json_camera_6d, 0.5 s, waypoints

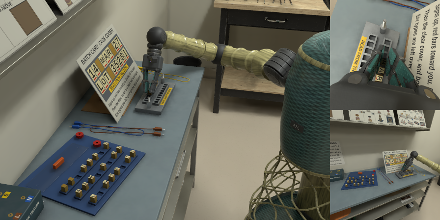R -70 -91 1818, -14 99 1, -97 -14 21, 15. Base. Camera 939, 1 -85 -52
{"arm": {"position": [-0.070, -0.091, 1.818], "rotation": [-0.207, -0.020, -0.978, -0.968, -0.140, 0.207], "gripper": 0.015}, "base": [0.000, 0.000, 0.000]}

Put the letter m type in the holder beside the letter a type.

{"arm": {"position": [-0.070, -0.091, 1.819], "rotation": [-0.206, -0.021, -0.978, -0.969, -0.138, 0.206], "gripper": 0.030}, "base": [0.000, 0.000, 0.000]}
